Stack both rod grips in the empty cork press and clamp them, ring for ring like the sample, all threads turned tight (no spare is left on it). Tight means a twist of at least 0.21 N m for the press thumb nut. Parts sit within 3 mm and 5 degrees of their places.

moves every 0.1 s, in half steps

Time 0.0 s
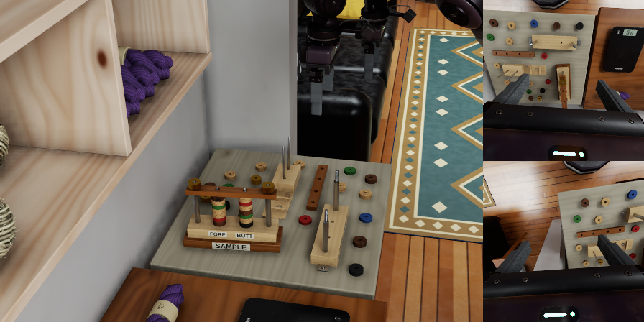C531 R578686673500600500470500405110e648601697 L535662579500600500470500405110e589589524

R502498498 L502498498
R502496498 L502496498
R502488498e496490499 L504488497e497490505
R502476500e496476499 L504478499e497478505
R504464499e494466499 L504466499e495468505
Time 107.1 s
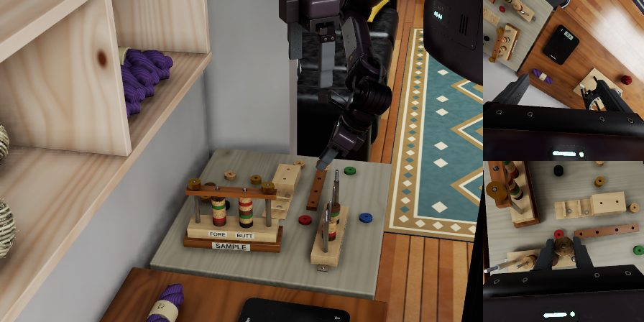C531 R540715603453586518528495596030e564647681 L522613505500600500530500405110e597541490

R533514449490496502500
R519520471
hold
R504504500498498499500
hold
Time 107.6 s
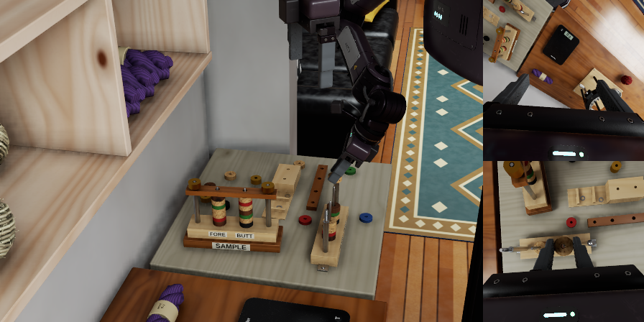C531 R544718596452587513526500597030e559649676 L522613505500600500530500405110e597541490

hold
hold
hold
R503500499
hold
hold
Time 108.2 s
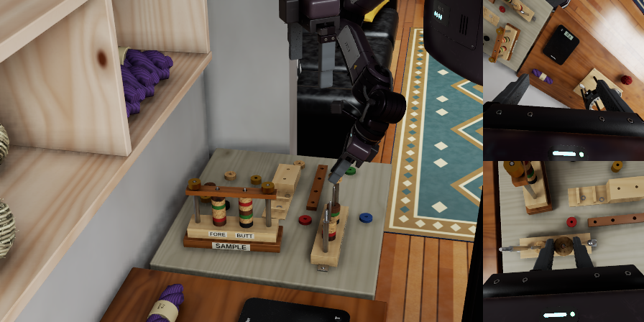C531 R544718596452587512525500597030e559649676 L522613505500600500530500405110e597541490

R502510501
R499520502
R499520502
R503520499
R503526499
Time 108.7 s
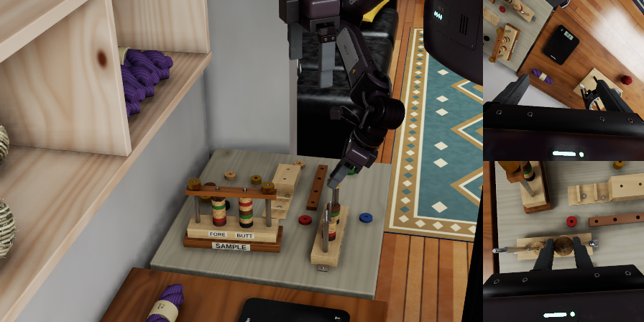C531 R544723596452587512525500597030e557649674 L522613505500600500530500405110e597541490

R502536501
R502546501
R502550501
R502540501
R502526501
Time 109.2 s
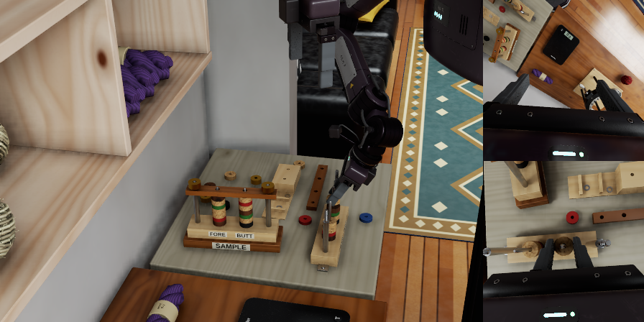C531 R544734596452587512525500597030e553649669 L522613505500600500530500405110e597541490

R502512501
R504504502
hold
hold
R502500501500500500516
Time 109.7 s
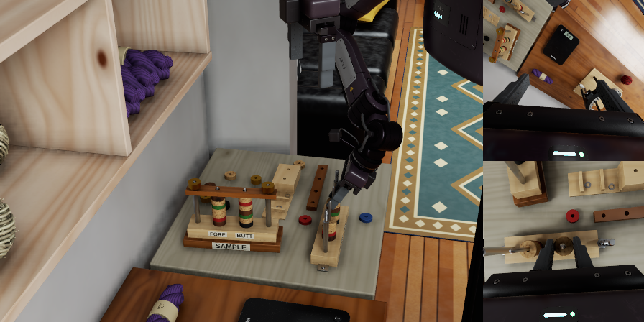C531 R544736596452587512525500597030e553650669 L522613505500600500530500405110e597541490

hold
hold
hold
hold
hold
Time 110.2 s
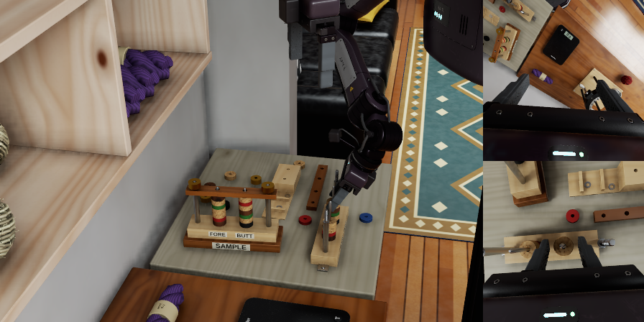C531 R544736596452587512525500597046e553650669 L522613505500600500530500405110e597541490

R513494499
R536488498
R554488512500502496500
R562498544497502488500
R557512575492504483500
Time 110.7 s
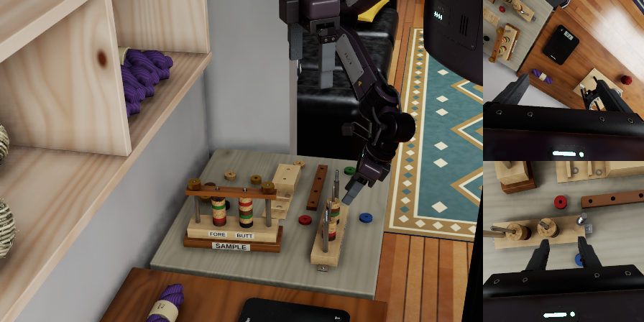C531 R555735602457590511526501596046e553648672 L522613505500600500530500405110e597541490

R542520590491504481500
R531524596491504481500e523440573
R527526599491504481500e528436571
R526524601495502487500e523440558
R520520600501500498500
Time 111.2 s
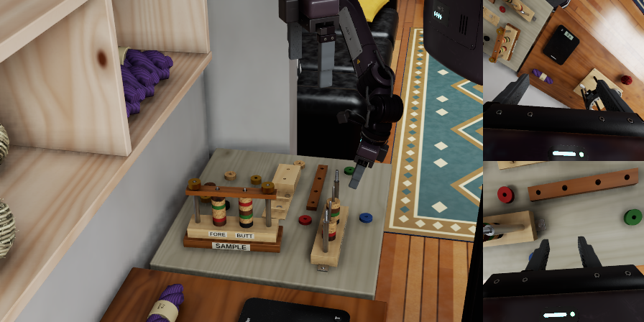C531 R562742629471596506530503595046e557631689 L522613505500600500530500405110e597541490

R514516600505498509500e519470528
R510514602506496516500e532488522
R508512603508496521500e541500522
R502508601509496524500e537506516
R501506583508498521500
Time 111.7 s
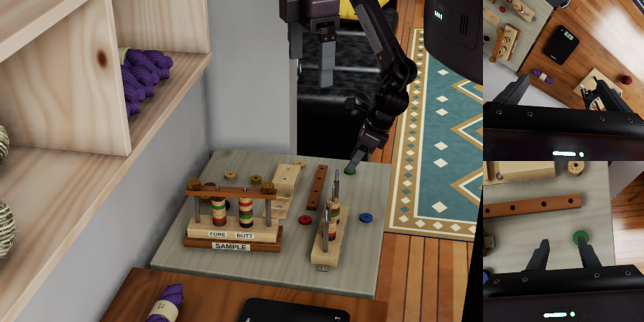C531 R564745657456589511526501597046e566628696 L522613505500600500530500405110e597541490

R501504559505498513500
R500502530503498508500
R502500512
hold
hold
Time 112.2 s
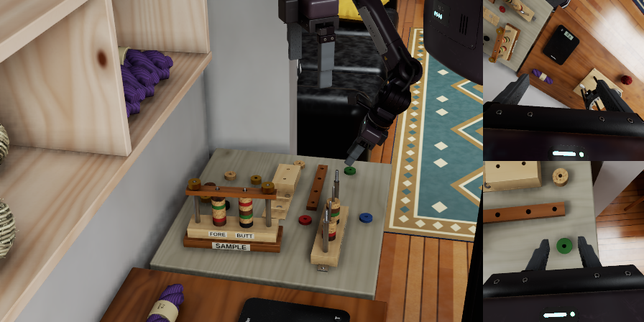C531 R564746663452587512525500597046e567629696 L521613505500600500530500405110e597541490

hold
R503520499
R503542499
R501542498500502500500
R501528498
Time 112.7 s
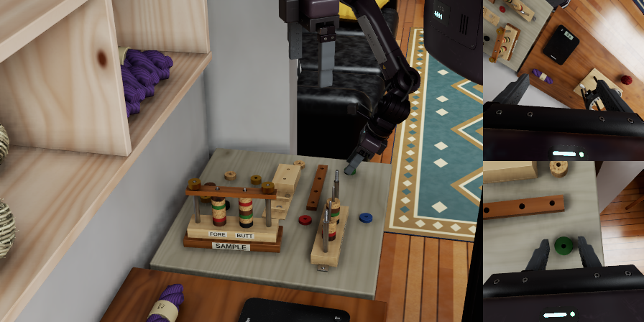C531 R563754663452587513526500597046e567633693 L522613505500600500530500405110e597541490

R503514499
hold
hold
hold
R503498499500500500460
R501498498500500500460
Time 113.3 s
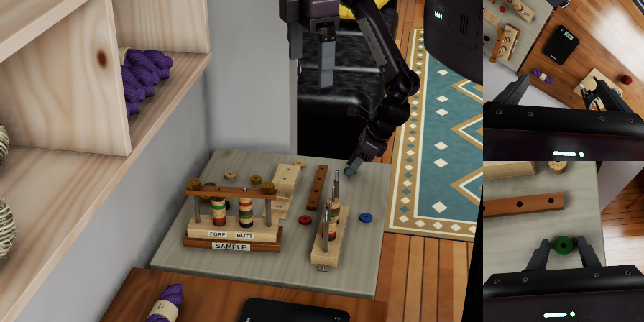C531 R564755663452587513526500597046e567635693 L522613505500600500530500405110e597541490

R501498498500500500460
R503498499500500500461
hold
hold
R501496498
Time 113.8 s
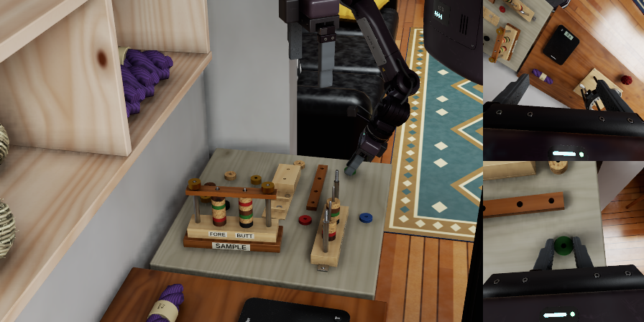C531 R564755663452587513526500597030e567635693 L522613505500600500530500405110e597541490

R497480488
R490462472
R476452449
R464450432
R457450423
